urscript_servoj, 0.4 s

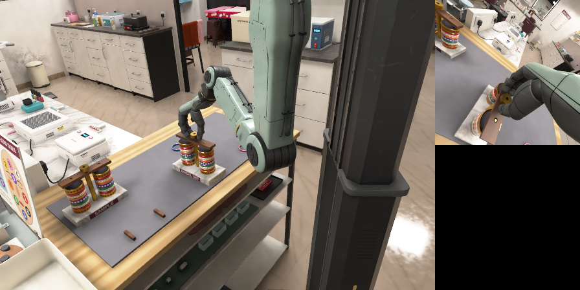R joints 63 -4 115 17 -77 -28, 346 -357 177, 0 0 -100, 83 -56 0, 33, tips 19 30 149, 31 82 150, 8 82 150, -13 48 79. Torso joints 838. Base. Camera 120 630 723, 12 -85 -51, -99 -10 -7
servoj([1.1020, -0.0742, 1.9994, 0.3011, -1.3509, -0.4841])
rq_move(182)
set_thumb([0.019, 0.030, 0.149])
set_index([0.031, 0.082, 0.150])
set_middle([0.008, 0.082, 0.150])
set_ring([-0.013, 0.048, 0.079])
set_torso([0.838])
set_base([0.000, 0.000, 0.0000])

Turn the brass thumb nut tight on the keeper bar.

servoj([1.2048, 0.0739, 1.8355, 0.5882, -1.6270, -1.0690])
set_ring([-0.013, 0.049, 0.080])
